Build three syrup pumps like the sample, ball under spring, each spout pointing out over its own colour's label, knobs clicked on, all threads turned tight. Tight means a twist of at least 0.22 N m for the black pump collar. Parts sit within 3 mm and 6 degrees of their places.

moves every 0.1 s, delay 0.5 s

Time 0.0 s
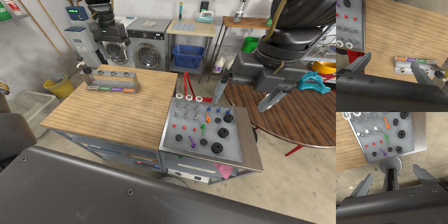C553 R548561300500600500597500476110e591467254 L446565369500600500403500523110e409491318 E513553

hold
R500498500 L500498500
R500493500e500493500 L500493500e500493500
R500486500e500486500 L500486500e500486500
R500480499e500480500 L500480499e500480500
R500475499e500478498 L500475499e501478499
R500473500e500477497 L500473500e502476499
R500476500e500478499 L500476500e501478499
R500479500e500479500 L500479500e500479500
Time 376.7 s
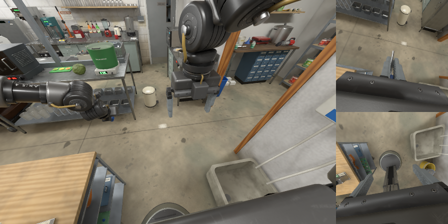C545 R516565312500600500599500517110e574470290 L420620365489577563598500517009e381532301 E490545

B570498498
B569499501
B566499502
B562499502
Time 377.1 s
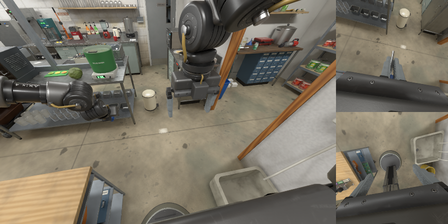C545 R516565313500600500599500517110e574470292 L420620365489576564598500517009e381532302 E490545

B558499501
B554499502
B547499502
B539499503
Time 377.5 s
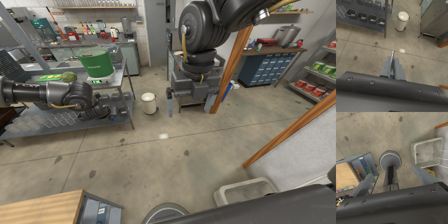C545 R516565312500600500599500517110e573470291 L420620365489577563598500517009e380532301 E490545

B531499503
B523499503
B515499502
hold
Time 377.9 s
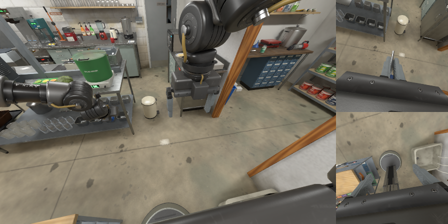C545 R516565312500600500599500517110e574470289 L420620365489577563598500517009e381532300 E490545

hold
hold
hold
hold
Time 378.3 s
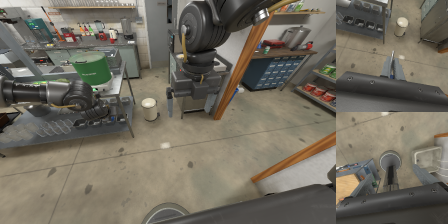C545 R516565312500600500599500517110e574470288 L420620365489577563598500517009e381532298 E490545

R500501502
hold
hold
hold
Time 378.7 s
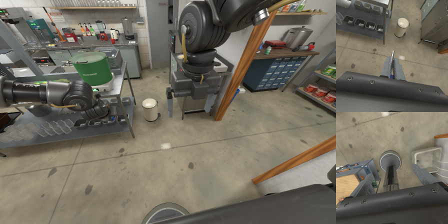C545 R516565313500600500599500517110e574470288 L420620365489576563598500517009e381532299 E490545

hold
hold
B504500500
B515500500
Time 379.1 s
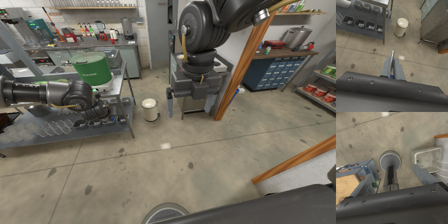C545 R516565312500600500599500517110e574470287 L420620365489577563598500517009e381532298 E490545

B529500501
B543500504
B552501506
B556501506
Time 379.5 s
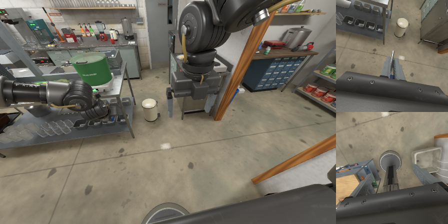C545 R516565313500600500599500517110e574470288 L420620365489576563598500517009e381532299 E490545

B553501504
B547501502
B535501502
B520501501
